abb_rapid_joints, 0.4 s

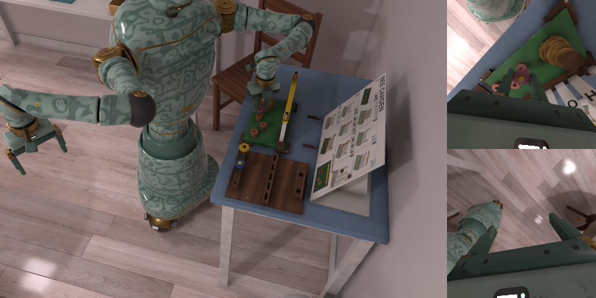R joints 114 10 70 113 27 126 9, 241 -566 227, 0 0 -100, 0 -100 0, 110. L joints 95 48 -85 131 123 -113 -82, 390 171 75, 0 -2 -100, 36 93 -1, 33. Torso joints 245. Base. Camera 1044 -649 1038, -47 45 -76, 67 74 3
T_ROB_R: MoveAbsJ [114.3,10.2,70.1,112.6,26.9,126.3,8.6], vmax, fine, tool0;
T_ROB_R: g_MoveTo 110.0;
T_ROB_L: MoveAbsJ [94.5,48.4,-84.5,131.1,122.9,-112.6,-82.1], vmax, fine, tool0;
T_ROB_L: g_MoveTo 33.4;
Set_torso [244.5];
Set_base [0.0,0.0,0.0];

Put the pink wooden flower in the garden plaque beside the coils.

T_ROB_L: MoveAbsJ [92.9,48.4,-84.8,131.1,120.7,-112.0,-82.5], vmax, fine, tool0;
T_ROB_L: g_MoveTo 23.5;
Set_base [0.1,0.0,0.0];
